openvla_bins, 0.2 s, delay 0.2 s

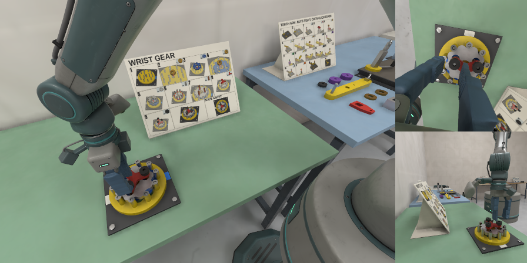R -191 115 464, 4 72 69, -30 -65 70, 36. Camera 499, -4 -72 -69

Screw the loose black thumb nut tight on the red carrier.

127 114 115 128 128 128 102
